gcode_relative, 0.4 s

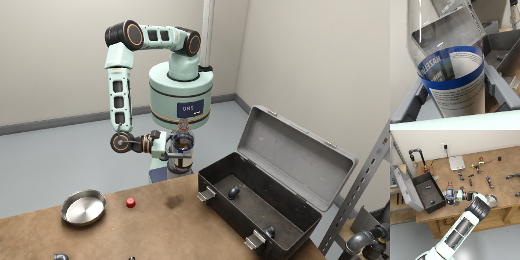R 589 -168 234, 35 93 -3, 90 -35 -24, 70. Camera 1287 -446 843, -75 32 -58, 36 93 5

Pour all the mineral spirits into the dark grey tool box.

G91 G1 X1.9 Y60.4 Z6.2 A3.4 B11.1 C12.5 S66.9
